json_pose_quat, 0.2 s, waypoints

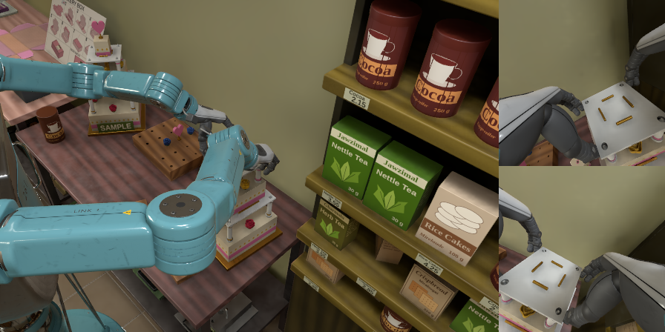R 610 -68 282, -4 25 -97, 99 14 -1, 68, tips 12 6 125, 20 88 126, 4 89 125. L 583 58 278, 7 -28 -96, -94 -33 3, 68, tips 12 -6 124, 22 -89 125, 7 -88 125. Base. Camera 247 -720 1007, 35 64 -68, 89 -46 3
{"right": {"position": [0.610, -0.068, 0.282], "rotation": [0.098, -0.650, -0.749, -0.081], "gripper": 0.068, "thumb": [0.012, 0.006, 0.125], "index": [0.020, 0.088, 0.126], "middle": [0.004, 0.089, 0.125]}, "left": {"position": [0.583, 0.058, 0.278], "rotation": [0.094, 0.807, -0.572, 0.109], "gripper": 0.068, "thumb": [0.012, -0.006, 0.124], "index": [0.022, -0.089, 0.125], "middle": [0.007, -0.088, 0.125]}, "base": [0.000, 0.000, 0.000]}

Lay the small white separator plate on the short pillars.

{"right": {"position": [0.609, -0.066, 0.276], "rotation": [0.099, -0.648, -0.750, -0.081], "gripper": 0.066, "thumb": [0.015, 0.007, 0.125], "index": [0.021, 0.087, 0.125], "middle": [0.004, 0.088, 0.125]}, "left": {"position": [0.583, 0.056, 0.273], "rotation": [0.095, 0.806, -0.573, 0.110], "gripper": 0.067, "thumb": [0.015, -0.006, 0.124], "index": [0.023, -0.088, 0.125], "middle": [0.007, -0.088, 0.126]}}
